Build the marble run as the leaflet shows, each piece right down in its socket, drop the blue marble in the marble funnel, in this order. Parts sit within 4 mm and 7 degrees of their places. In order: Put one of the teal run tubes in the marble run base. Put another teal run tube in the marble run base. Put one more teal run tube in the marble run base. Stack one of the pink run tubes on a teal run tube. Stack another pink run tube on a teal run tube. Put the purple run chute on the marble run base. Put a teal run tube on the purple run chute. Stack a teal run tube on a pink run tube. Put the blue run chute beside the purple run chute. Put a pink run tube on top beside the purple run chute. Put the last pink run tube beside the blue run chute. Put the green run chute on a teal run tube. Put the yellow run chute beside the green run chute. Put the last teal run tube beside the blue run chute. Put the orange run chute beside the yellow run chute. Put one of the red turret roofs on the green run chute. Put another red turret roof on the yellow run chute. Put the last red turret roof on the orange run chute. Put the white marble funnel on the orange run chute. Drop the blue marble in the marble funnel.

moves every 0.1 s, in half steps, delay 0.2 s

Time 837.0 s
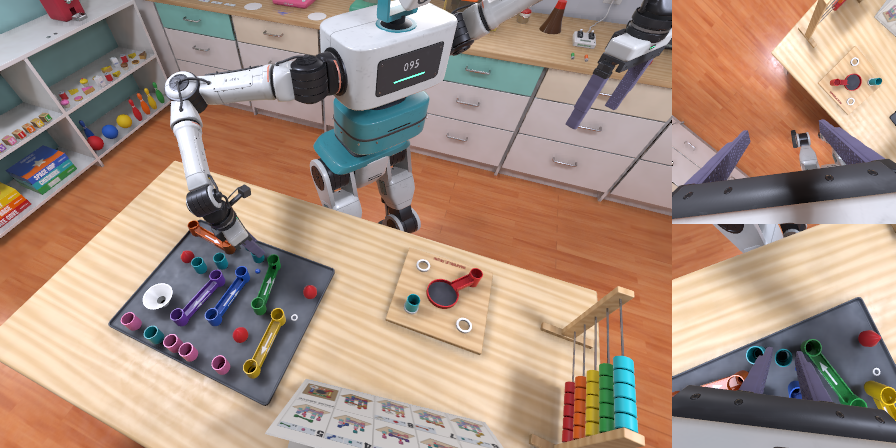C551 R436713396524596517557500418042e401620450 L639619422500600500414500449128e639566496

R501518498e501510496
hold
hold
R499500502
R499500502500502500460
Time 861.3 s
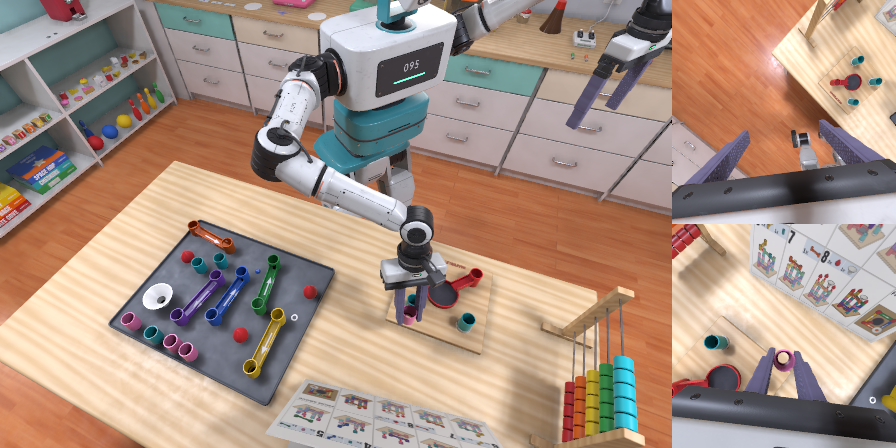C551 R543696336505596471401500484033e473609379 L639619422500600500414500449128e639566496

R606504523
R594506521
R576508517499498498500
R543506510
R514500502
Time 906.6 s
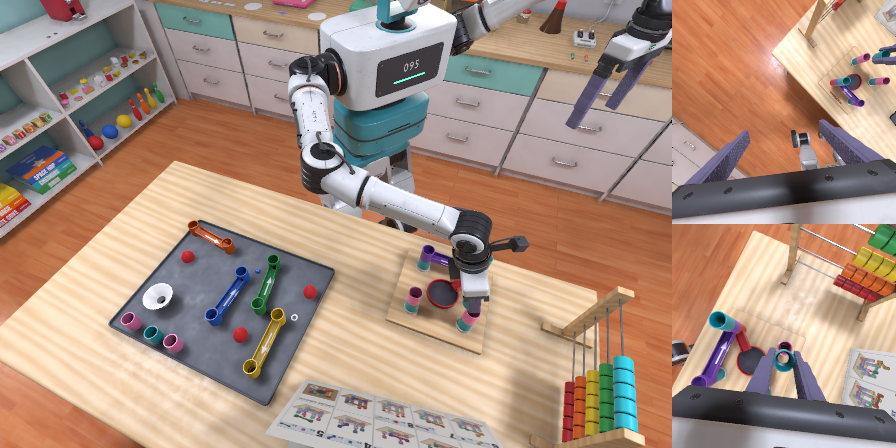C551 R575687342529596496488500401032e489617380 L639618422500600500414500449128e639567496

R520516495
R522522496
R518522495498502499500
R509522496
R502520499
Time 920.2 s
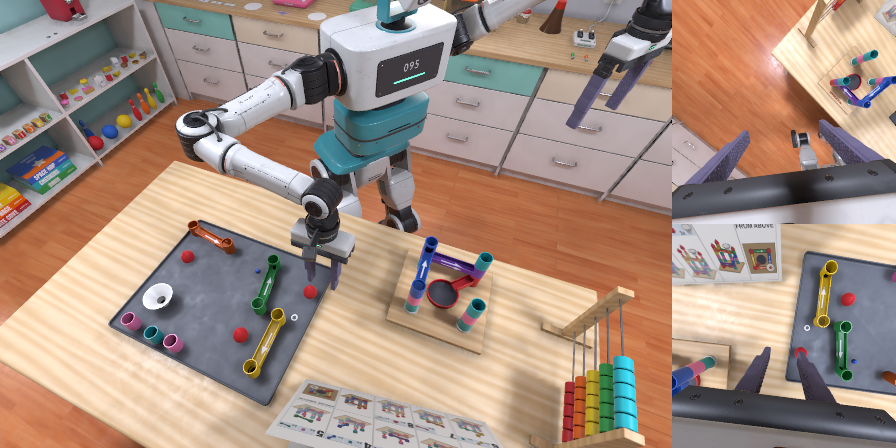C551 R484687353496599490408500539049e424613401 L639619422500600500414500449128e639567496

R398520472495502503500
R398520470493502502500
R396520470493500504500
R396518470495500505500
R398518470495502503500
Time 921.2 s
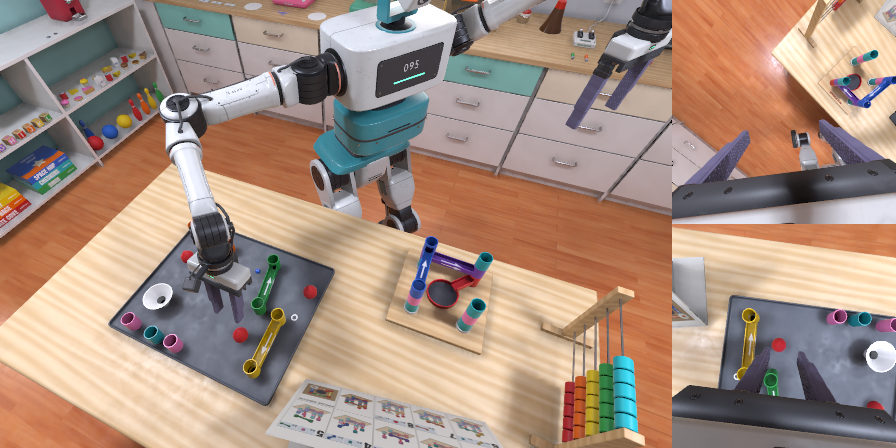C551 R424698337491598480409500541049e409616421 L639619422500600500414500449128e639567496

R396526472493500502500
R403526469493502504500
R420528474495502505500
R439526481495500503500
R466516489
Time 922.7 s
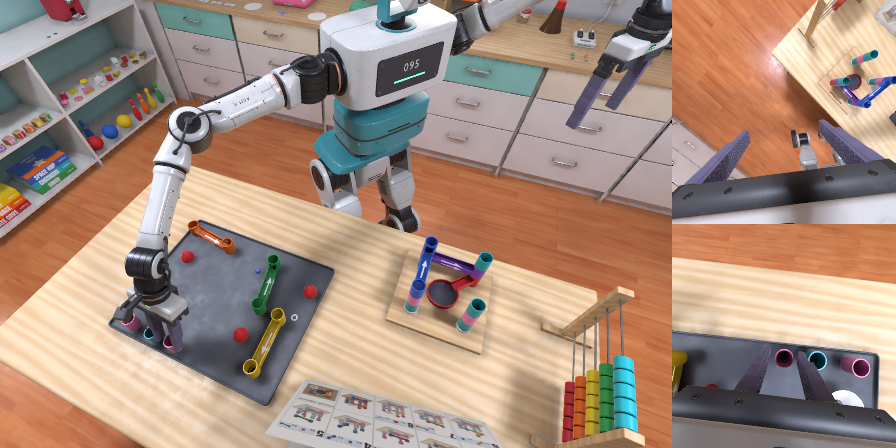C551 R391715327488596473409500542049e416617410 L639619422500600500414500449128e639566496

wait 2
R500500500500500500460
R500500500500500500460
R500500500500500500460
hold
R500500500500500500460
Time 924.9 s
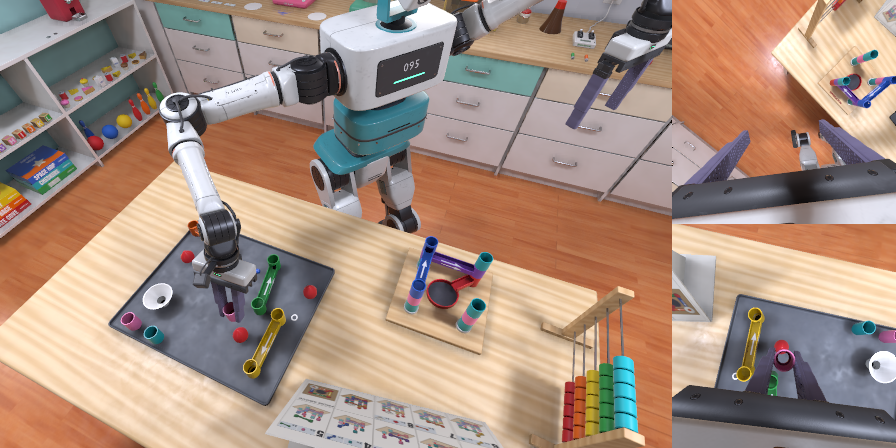C551 R438697340491596475405500531033e409616421 L639618422500600500414500449128e639566496

R606478529502490499500
R608480530502490499500
R608480530502492499500
R606480529502492499500
R607478527502490499500
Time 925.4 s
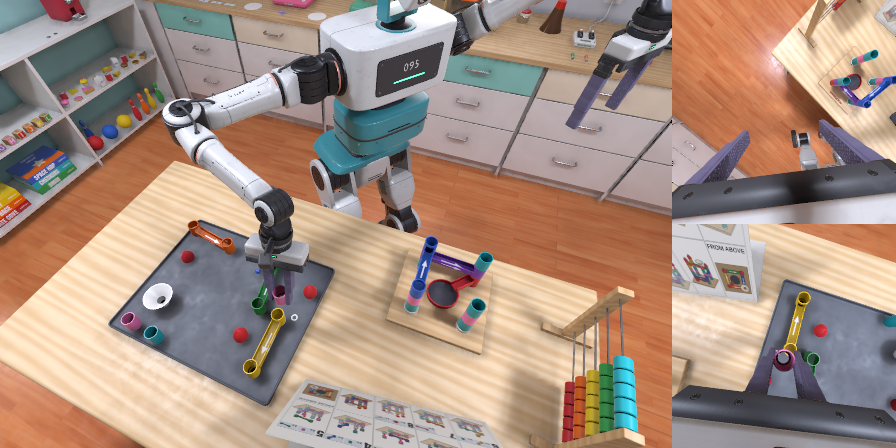C551 R467691348494597476403499523033e415615412 L639619422500600500414500449128e639566496

R607480527501490498500e548484445 Le500500500
R607482527500490500500
R607480525500488500500
R609484528501488498500
R609484526501490498500
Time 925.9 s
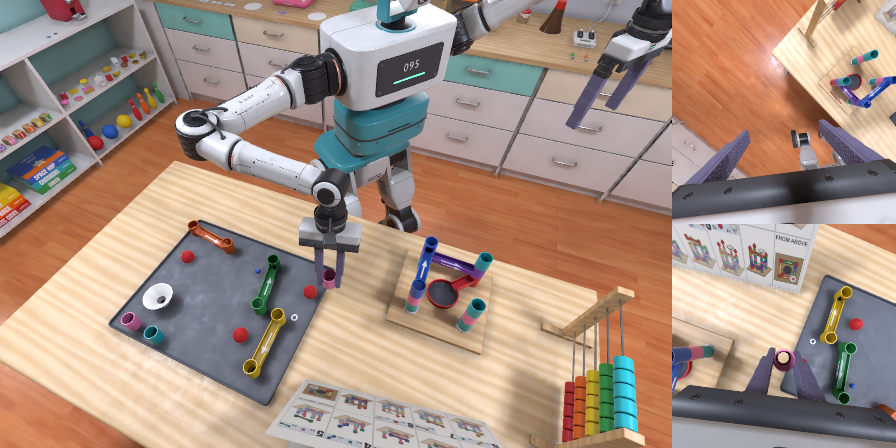C551 R496685355496597476401499513033e429611396 L639619422500600500414500449128e639566496

R607484525500490500500
R607486525498488499500e589484456
R610486524498488499500e595480462
R610486524498490499500
R610488524499490498500
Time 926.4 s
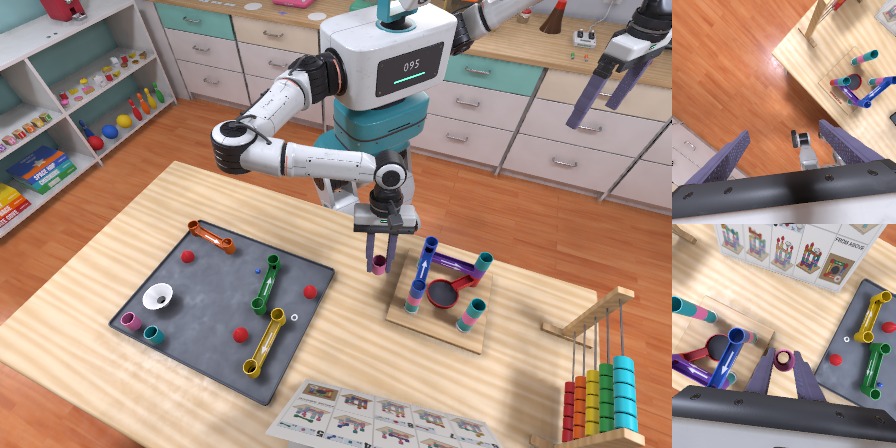C551 R526681362498597475400499503033e453607383 L639619422500600500414500449128e639566496

R610490524499488498500
R608490523498488499500
R610490524496488499500
R610492524497488497500e598490506
R610496524497486497500
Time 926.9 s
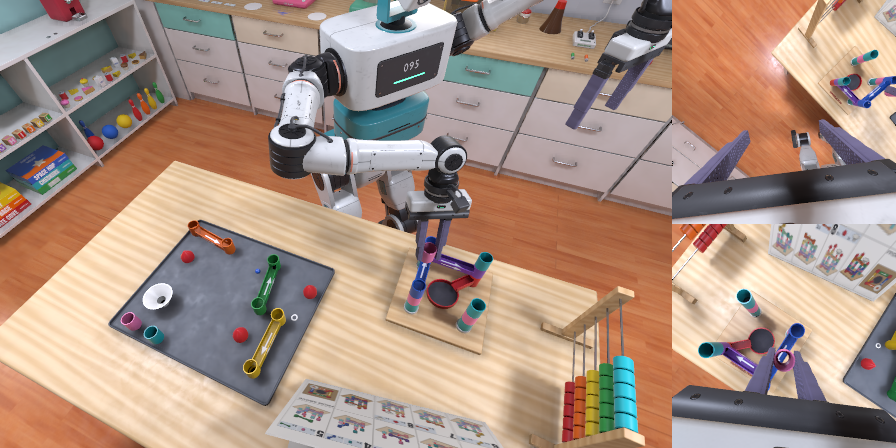C551 R557678368501596473400499493033e481606379 L639619422500600500414500449128e639566496

R606496523496486499500
R594498520496490499500
R576498517499492498500
R543500510499494498500
hold
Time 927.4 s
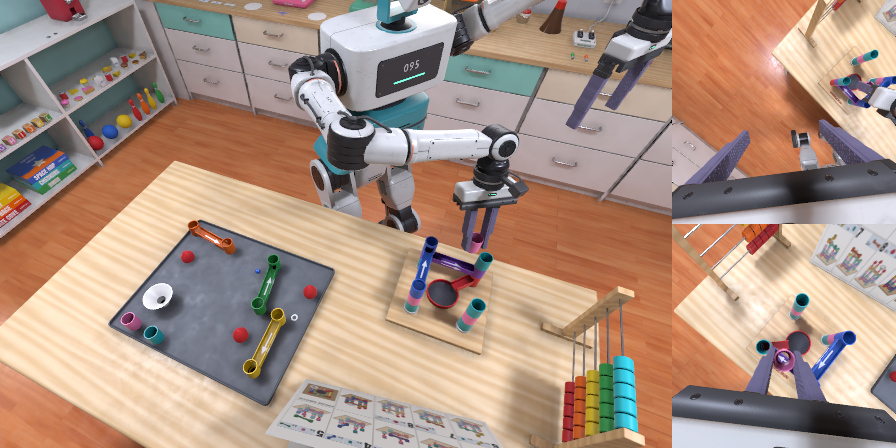C551 R581678374504596471401499483033e503605383 L640619422500600500414500449128e639566496

R500500500
hold
R502500499
R515508492
R526516487
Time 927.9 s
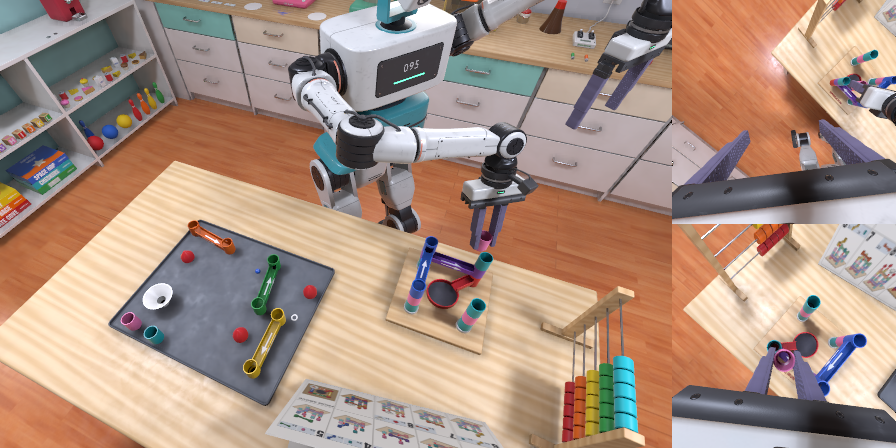C551 R585678375505595471402500482033e507606385 L639619422500600500414500449128e639566496

R526522487
R522524489
R512522493
R503520497
R500518500
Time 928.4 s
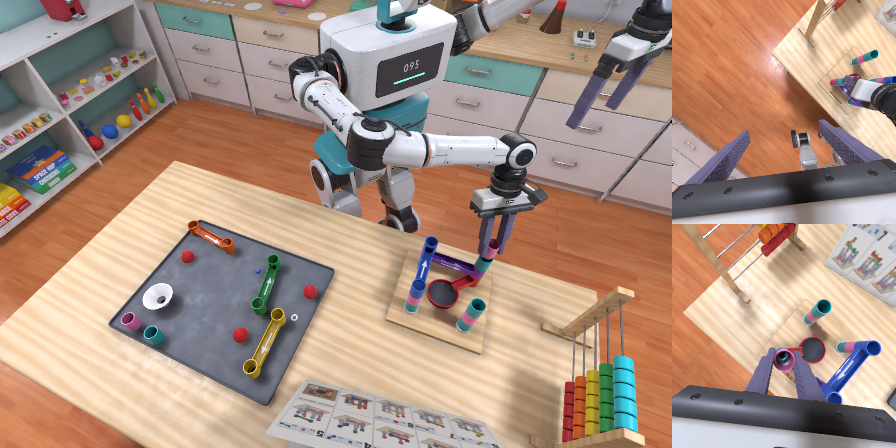C551 R591683372505596471402499482033e513609387 L639619422500600500414500449128e639566496

R500514500
R500512500
R500510500
R500506500
R500506500
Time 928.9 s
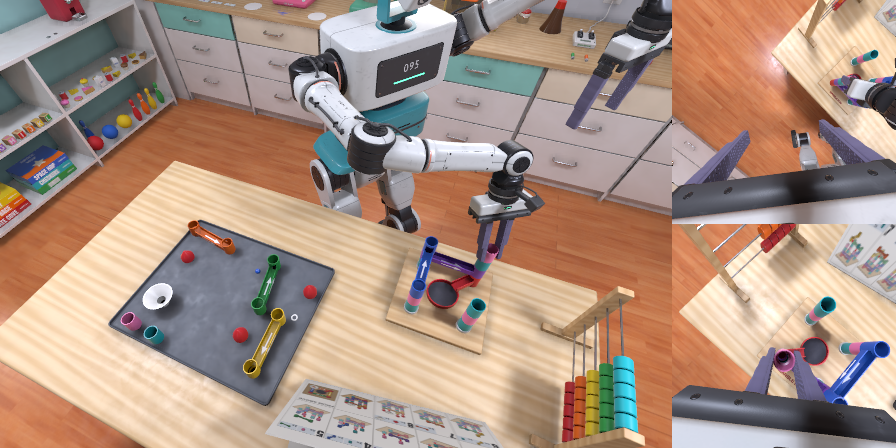C551 R591687372505595471402500481033e513611387 L639618422500600500414500449128e639566496

hold
hold
R500506500500500500515
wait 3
R500486500
R500462500
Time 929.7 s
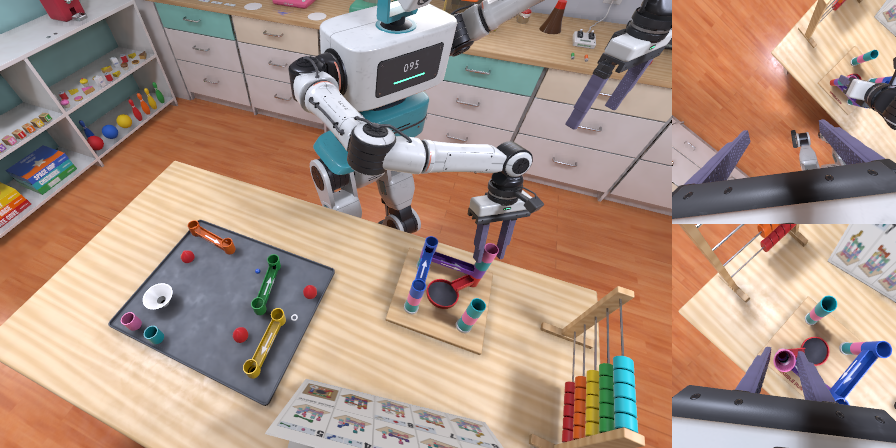C551 R591687372505596471402500481048e513612387 L640619422500600500414500449128e639566496

R488438497504502501500
R469424493510502503500
R445432483514504502500
R420456474516506502500
R403482467518508503500
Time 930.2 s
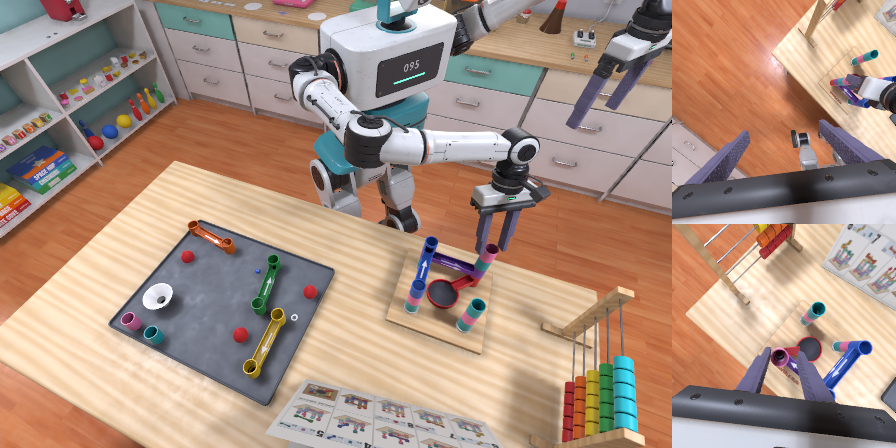C551 R586673371504597475402500483048e506604385 L640619422500600500414500449128e639566496

R400500464520508503500
R400514462520506503500
R400520462518506503500
R400524464516508502500
R402526465516510502500
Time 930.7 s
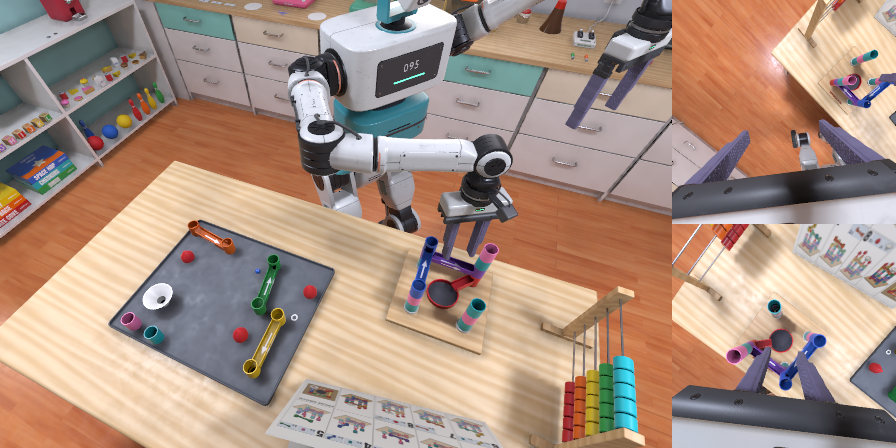C551 R560671361502600492401501489048e483607379 L639619422500600500414500449128e639566496

R402528465514510504500e433510502
R401528467514510504500
R401528469512510501500
R400530471510510501500
R400528471508510500500
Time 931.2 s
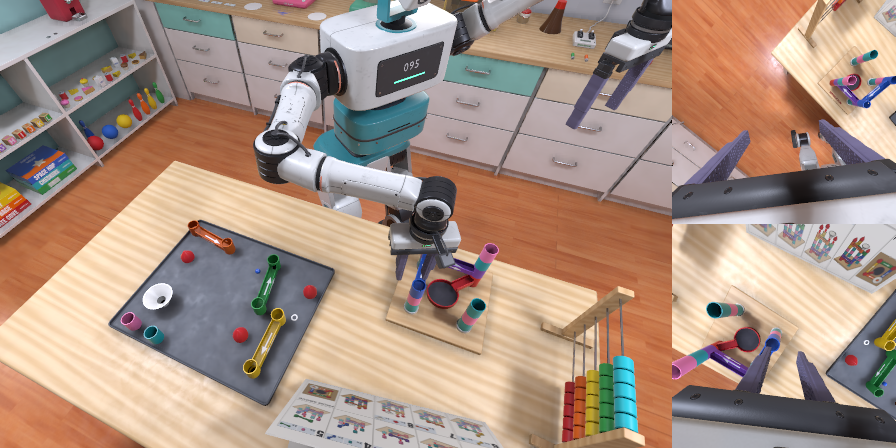C551 R533679352500600506400500498048e463611380 L639619422500600500414500449128e639566496

R400524473508510500500
R399524476506510500500
R396522478506510502500
R396520480504512501500
R397520484502512501500
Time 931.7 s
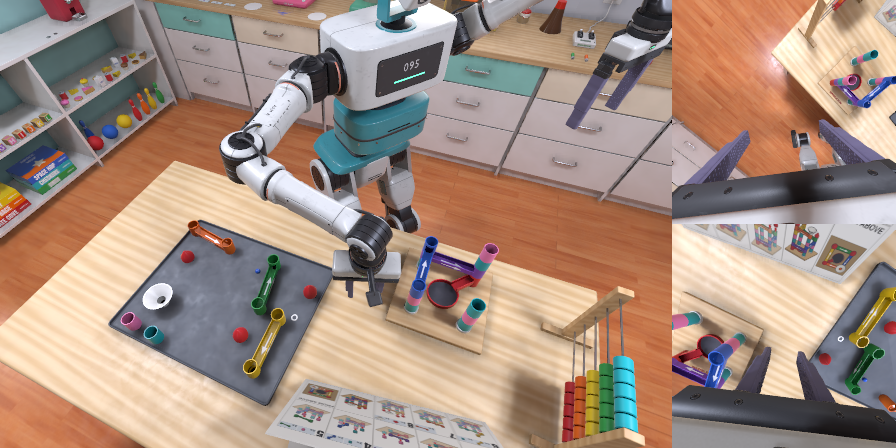C551 R508685345501599513400501507048e449614384 L639619422500600500414500449128e639566496

R394518486500512500500
R393516489498512501500
R392514491498512501500
R394512494496512501500
R394512494493514502500
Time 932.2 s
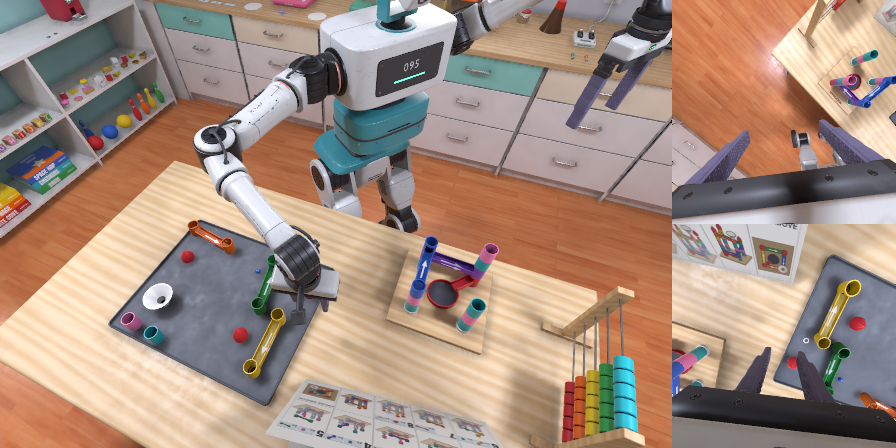C551 R476691341503599514402500519048e431616395 L639619422500600500414500449128e639566496

R391512495493514504500
R391512497491514504500
R392512500491514504500
R392510502488514505500
R390510501488516505500
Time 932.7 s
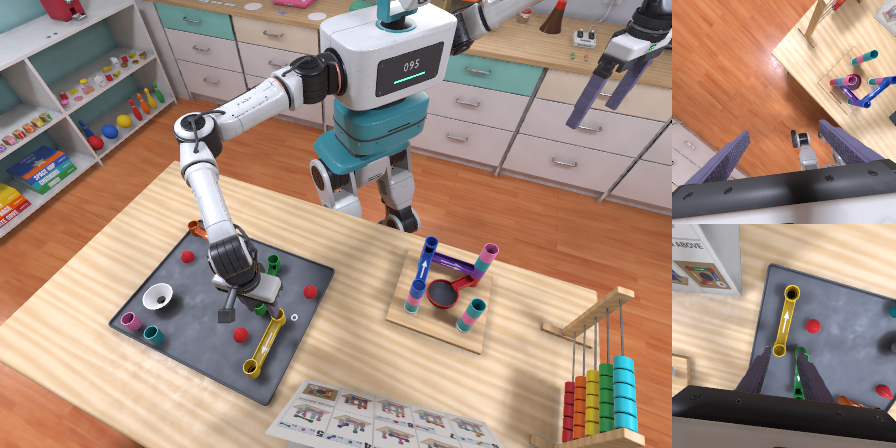C551 R446694340502600507405500532048e419616406 L639619422500600500414500449128e639566496

R390510501486516506500
R390510501485516508500
R389512503485516508500
R389512503483516508500e479502540 Le499500502
R389512503483516510500
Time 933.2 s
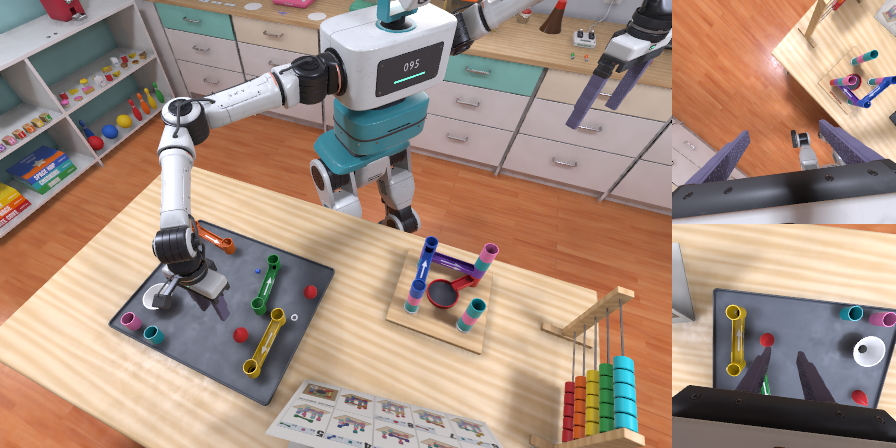C551 R416697340497600494411500545048e411614418 L639619422500600500414500449128e639566496

R392512502482516512500
R389514503482516514500
R387516502482518514500
R387518502482518514500
R389520503484518514500
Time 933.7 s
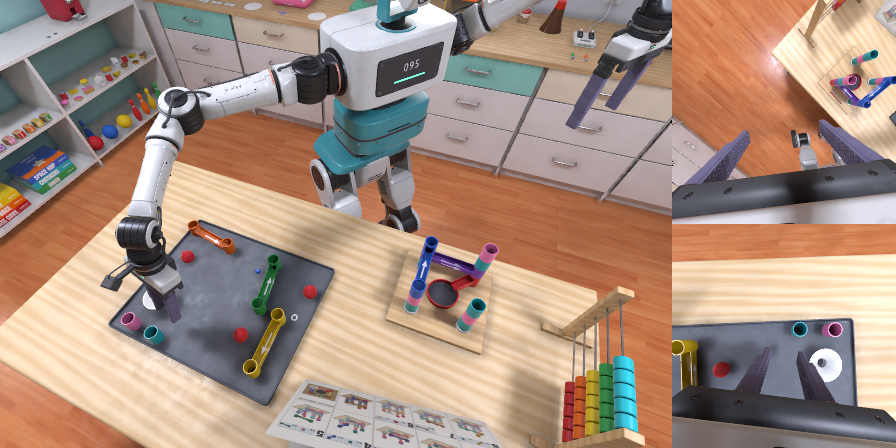C551 R385701341485597480419500559048e407614426 L639619422500600500414500449128e639566496

R400520502484518514500
R422522497486514513500
R449518496492510508500
R478508498
R496502499
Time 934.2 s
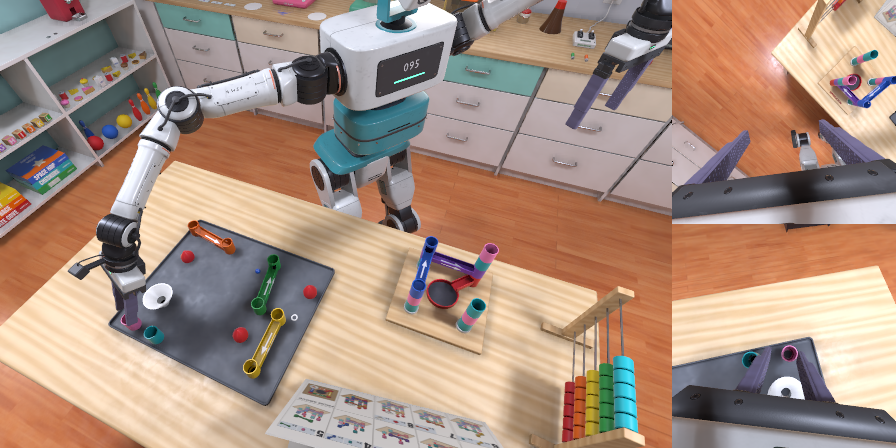C551 R359706341470591470429500570048e408615424 L639618422500600500414500449128e639566496

hold
hold
R500522500
R500542500
R501552498
